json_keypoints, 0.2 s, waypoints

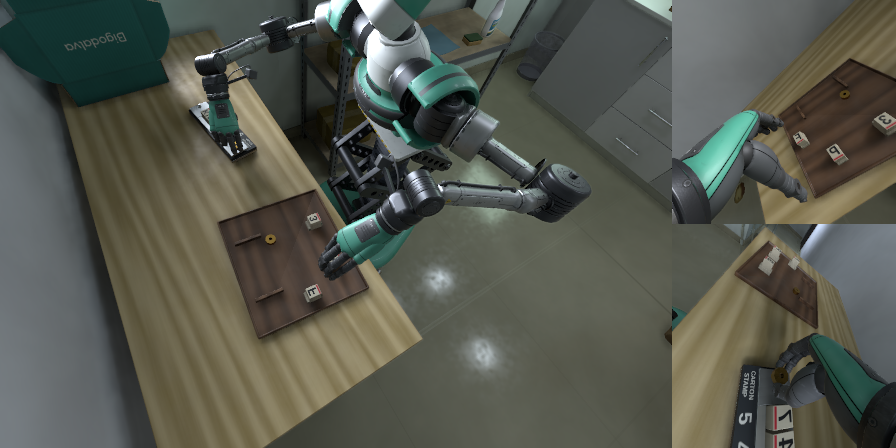R 513 -87 48, -1 0 -100, 12 99 0, 20, tips 14 29 124, 24 64 125, 7 63 124, -9 40 63, -21 39 56. L 383 416 176, 0 -1 -100, -100 1 0, 96, tips 15 12 123, 21 -106 124, 4 -106 125, -13 -107 122, -28 -104 102. Base. Camera 573 638 786, -27 -42 -86, -91 40 9
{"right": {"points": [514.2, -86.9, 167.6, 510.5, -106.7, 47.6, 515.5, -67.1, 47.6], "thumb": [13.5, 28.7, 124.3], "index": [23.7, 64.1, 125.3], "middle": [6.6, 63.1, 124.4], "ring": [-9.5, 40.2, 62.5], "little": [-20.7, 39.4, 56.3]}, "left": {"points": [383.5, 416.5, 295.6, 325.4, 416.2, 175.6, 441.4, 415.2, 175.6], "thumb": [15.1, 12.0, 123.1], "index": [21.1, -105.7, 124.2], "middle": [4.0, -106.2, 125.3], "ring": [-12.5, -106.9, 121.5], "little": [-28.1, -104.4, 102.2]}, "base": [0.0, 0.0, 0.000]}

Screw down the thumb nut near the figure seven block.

{"right": {"points": [512.0, -86.2, 166.4, 500.0, -91.7, 46.5, 522.3, -79.1, 46.4], "thumb": [17.4, 37.6, 122.3], "index": [22.7, 60.4, 124.4], "middle": [6.0, 60.6, 123.5], "ring": [-9.5, 40.2, 59.8], "little": [-20.7, 39.7, 53.5]}, "left": {"points": [383.3, 416.3, 295.2, 325.3, 416.1, 175.2, 441.3, 416.3, 175.2]}, "base": [-0.1, 0.4, 0.000]}
